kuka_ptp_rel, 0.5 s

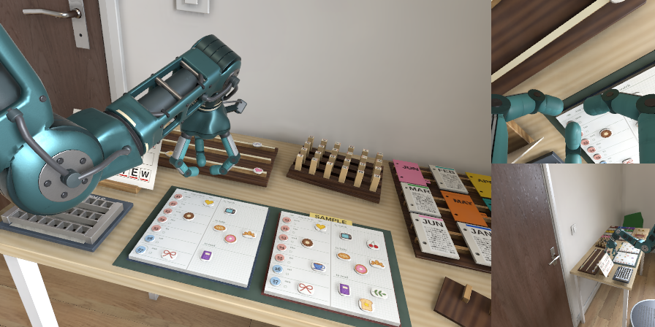R joints 25 14 95 30 -82 133, 480 -128 47, -1 0 -100, -90 -43 1, 26, tips 0 -21 136, 19 11 136, -19 11 136. Torso joints 676. Base. Camera -62 -282 410, 85 11 -51, 18 -98 8

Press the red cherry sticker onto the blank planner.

PTP_REL {A1 -10.24, A2 12.42, A3 -19.61, A4 -3.59, A5 10.97, A6 5.06}
